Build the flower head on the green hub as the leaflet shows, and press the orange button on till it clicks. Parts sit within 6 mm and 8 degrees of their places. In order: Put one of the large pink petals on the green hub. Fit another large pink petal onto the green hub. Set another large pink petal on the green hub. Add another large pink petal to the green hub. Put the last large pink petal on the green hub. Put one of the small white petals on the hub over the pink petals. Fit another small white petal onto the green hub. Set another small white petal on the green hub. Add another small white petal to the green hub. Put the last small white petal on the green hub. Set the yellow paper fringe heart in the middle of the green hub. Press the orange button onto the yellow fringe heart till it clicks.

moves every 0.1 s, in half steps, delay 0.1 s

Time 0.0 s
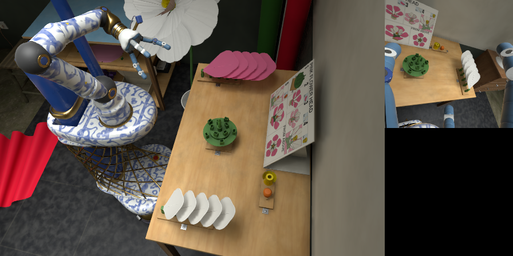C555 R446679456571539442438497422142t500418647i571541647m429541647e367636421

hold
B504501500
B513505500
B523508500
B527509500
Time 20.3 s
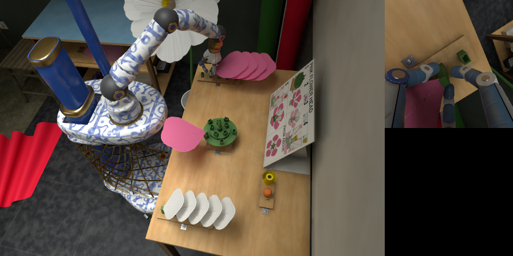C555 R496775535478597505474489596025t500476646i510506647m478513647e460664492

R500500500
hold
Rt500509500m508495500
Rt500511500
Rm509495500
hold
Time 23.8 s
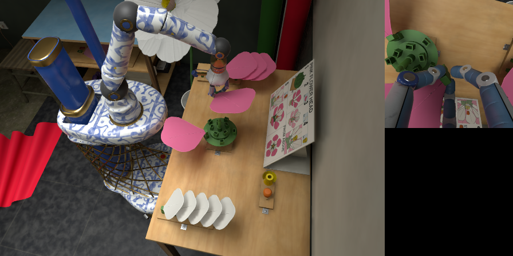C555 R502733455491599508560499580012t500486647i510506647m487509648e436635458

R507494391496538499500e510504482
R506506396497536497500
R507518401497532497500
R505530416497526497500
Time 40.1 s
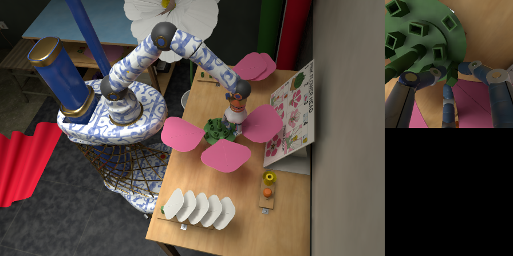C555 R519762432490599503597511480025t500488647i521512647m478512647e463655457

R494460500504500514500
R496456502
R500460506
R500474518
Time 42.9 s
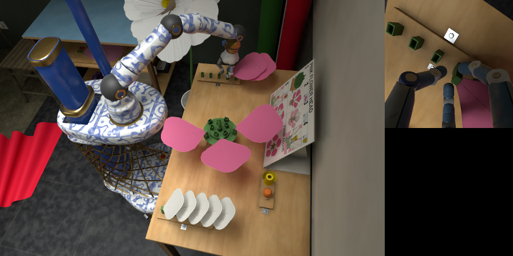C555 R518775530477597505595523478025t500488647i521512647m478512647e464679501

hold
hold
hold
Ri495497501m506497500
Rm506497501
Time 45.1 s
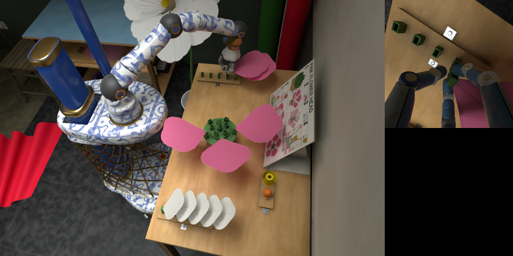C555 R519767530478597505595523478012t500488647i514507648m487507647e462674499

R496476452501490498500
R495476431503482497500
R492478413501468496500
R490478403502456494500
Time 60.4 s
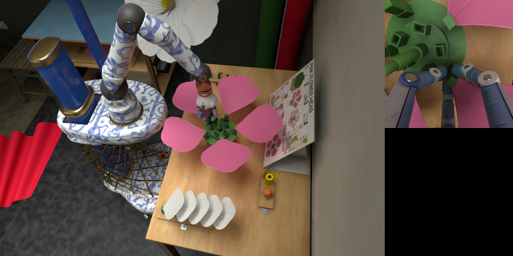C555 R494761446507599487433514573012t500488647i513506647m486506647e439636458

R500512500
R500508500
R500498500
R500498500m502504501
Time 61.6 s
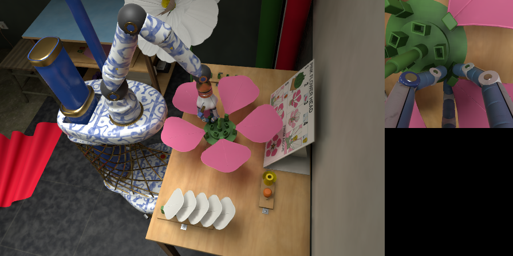C555 R494761446507599487433514573013t500488647i515507648m487508647e439636458

R499474502
R499472502502500501500
R499472502
R499478502
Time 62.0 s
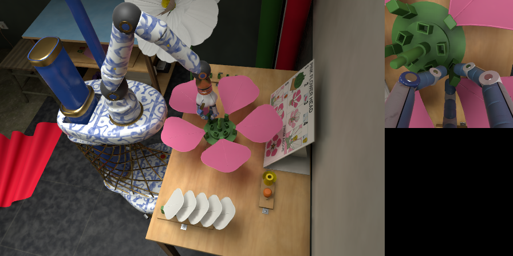C555 R494755447507599488433514573014t500488647i516508648m488511647e435634457

R499486502
R500492500
hold
hold
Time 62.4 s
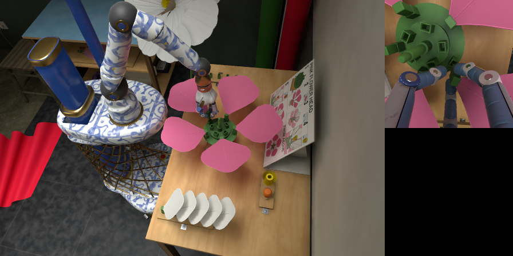C555 R494753447507599488433514573014t500488647i516508648m488511648e433633457

hold
R501500498502504504500
R504500498505510507500
R505502497505514509500
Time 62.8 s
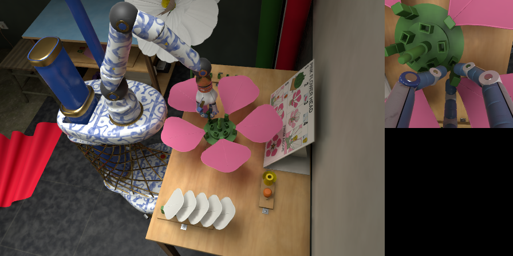C555 R494753447504599489435511575014t500488647i516508648m488511648e435634457

R504502495507516511500
R504502495505514509500
R504500495504510508500
R501500498502506504500
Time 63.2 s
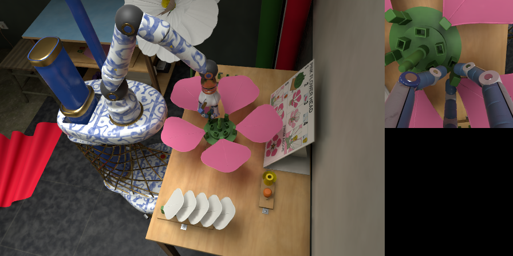C555 R495754446496600493443503582014t500488647i516508648m488511648e439636455

hold
hold
hold
hold
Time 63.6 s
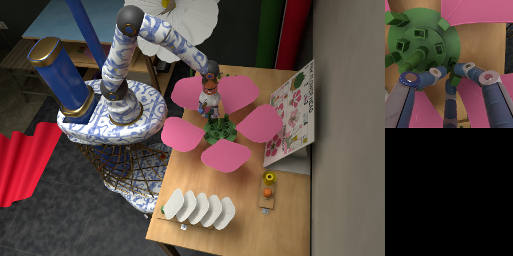C555 R495754446495600493443503582014t500488647i516508648m488511648e439636455

R502504501
R502508501501498498500
R502510501
R500512500
R500512500500498500500
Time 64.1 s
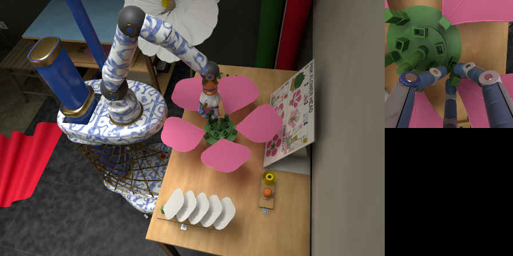C555 R495756446496600494443503582014t500488647i516508648m488511648e440637455

R500510500
R498510499
R498512499i492499497m500494499
R500512500i494499498m500491498
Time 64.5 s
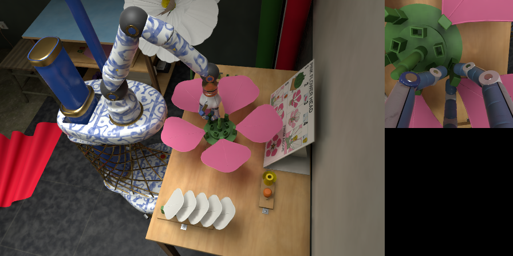C555 R495758446497600493442504581014t500489647i516508648m488511648e442637455

R500512500t500500499i495500498m501489496
R500512500i497501499m504490495
R500498500t500499499m506493495
Ri497502500m508498497
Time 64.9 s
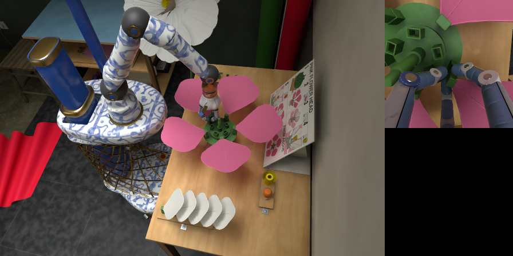C555 R495760446496600493442503581011t500489646i514505647m486502646e442638455

hold
hold
hold
Rt500498502i496501499m502509502
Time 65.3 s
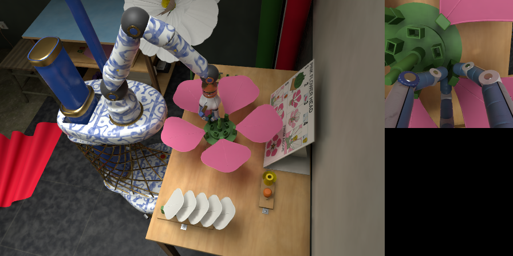C555 R495759446496600493442503581011t500489645i516507648m487502645e442638455

Rt500497504i497501499m501511503
Rt500498503m500511503
R499500502t500499502m502510501
R499502502t500501499i498500499m504505499
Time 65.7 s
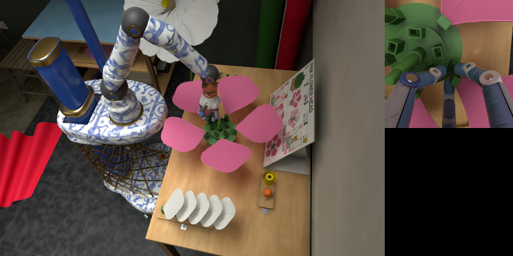C555 R495759446496600493442503582016t500487649i516508648m486511649e442638455

R500504503m505499497
R499508502
R500510500
R500510500
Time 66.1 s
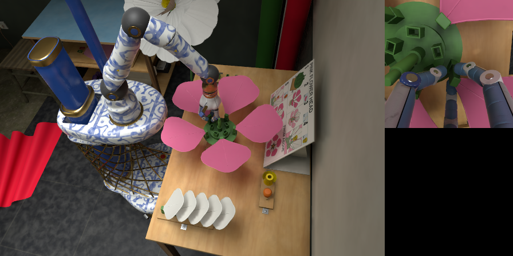C555 R495760447496600494442503581015t500488648i517507648m488512647e443638455

R500500500t500500499m500491499
Rt500500498m500489499
Ri498501500m501488499
Rm502490498
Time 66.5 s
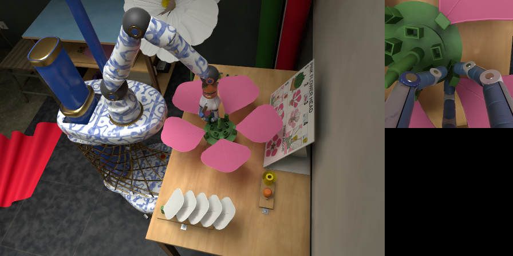C555 R495761447496600493442503581012t500489646i517507648m487504647e443638455

Rt500498500m504496498
Rt500497502m505503498
hold
R501496498
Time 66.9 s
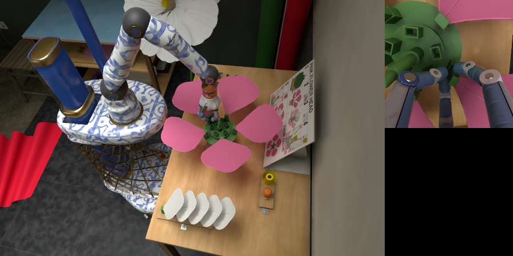C555 R495761447497600493442504581012t500489646i517506648m488501646e443638455

R500490500t500500501m501511501
R500482500m500511501
R500476500m499512500
R500474500m501508499
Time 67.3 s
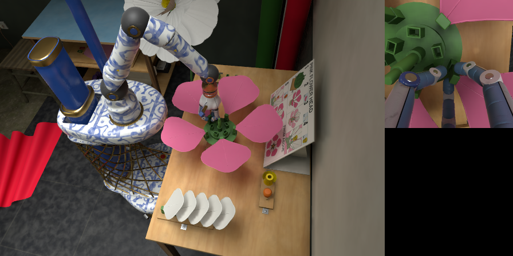C555 R495758446496600493442503581015t500488647i517508648m487511647e441637455

R501472498m502501499
R501476498502502501500m505494498
R500484497t500500499m503490499
R503490497500500500500m501493500
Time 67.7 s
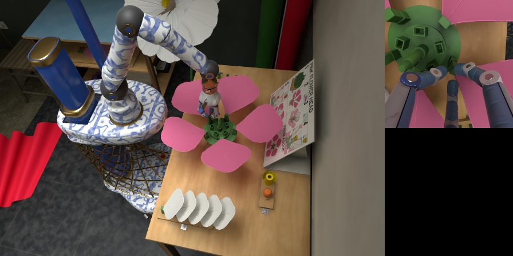C555 R495753446496600494443503582014t500488647i515508648m489511646e438635455

Rm499497501
hold
hold
R498478496500502500500
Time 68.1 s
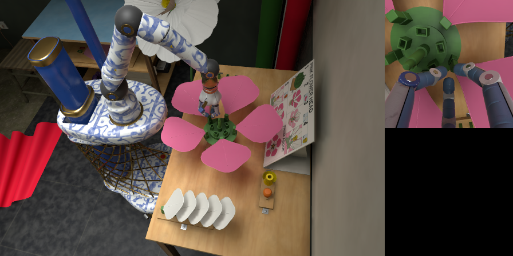C555 R495752446496600494443503582012t500488646i515508648m488506647e438635455

R493456489501504498500
R485448477501508496500
R477450465500514494500
R467454446499524492500
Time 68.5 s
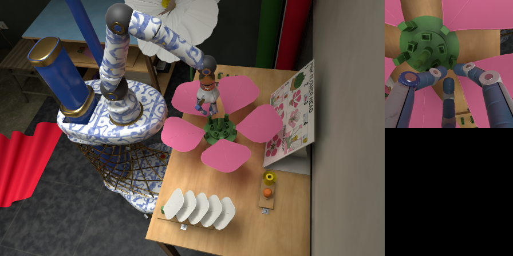C555 R492742441499600494448504585012t500488646i515508648m488506647e429631454

R458460431502534488500
R454468425503544487500
R452476423502552486500
R452484423500556487500
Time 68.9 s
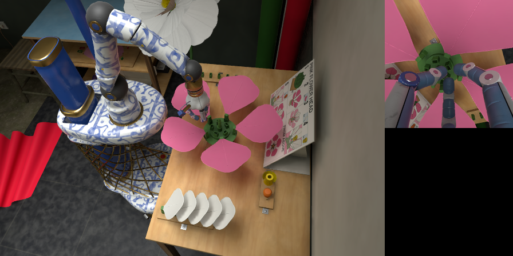C555 R483735426508600495478506597012t500488646i515508648m488506647e415628452

R451488425502558488500
R454492425502558491500
R454496425501556493500
R455498426501556496500
